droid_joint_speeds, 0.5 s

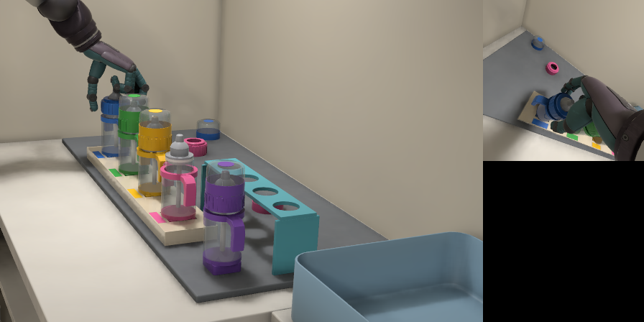R joints -29 21 0 101 -39 31 62, 544 210 941, -1 -1 -100, 100 -7 -1, 69, tips 15 5 124, 23 89 125, 7 89 125, -10 40 66, -21 39 59. Torso joints 599. Base. Camera 102 -1340 1315, 41 87 -29, 91 -41 4

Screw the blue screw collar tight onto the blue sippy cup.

[1.40, 0.23, 1.37, -0.06, 0.74, -0.12, -2.15, 0.28, 0.000, 0.000, 0.000, 0.000, 0.000, 0.000, 0.000, 0.000, 0.000, 0.000, 0.000, 0.000, 0.000, 0.000, 0.000, -0.001, 0.000, 0.000, 0.000]
